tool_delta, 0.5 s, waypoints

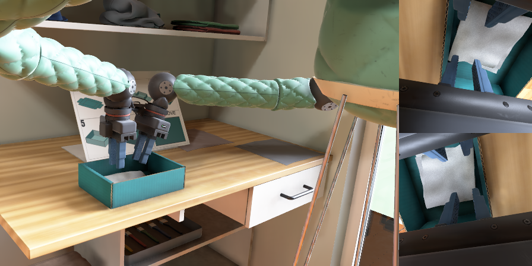R -143 356 1054, -25 94 -22, -67 0 74, 26. L -198 356 1002, 0 100 0, 68 0 -74, 26. Base. Camera 1221, 2 25 97, 100 -7 0

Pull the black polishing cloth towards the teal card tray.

R491496448500494500519 L507527451500500479508 B500500500
